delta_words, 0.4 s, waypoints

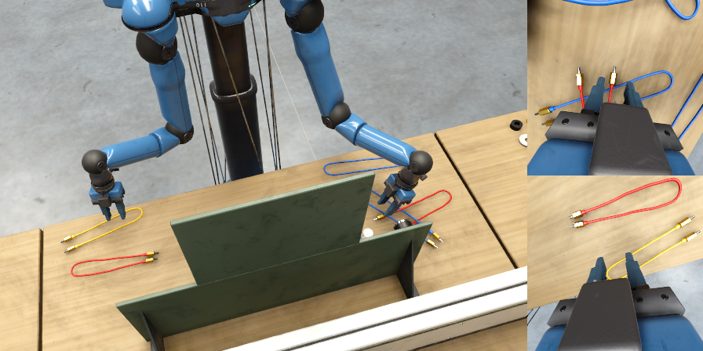R -563 1340 795, 3 97 -26, -100 1 -7, 38. L 332 1407 835, -33 93 -12, -34 0 94, 37. Base. Camera 1473, -5 82 57, 100 6 0

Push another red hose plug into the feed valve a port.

R right 0 tipaway 0 L left 2 down 7 near 2 cw 1 close 12 B501500500
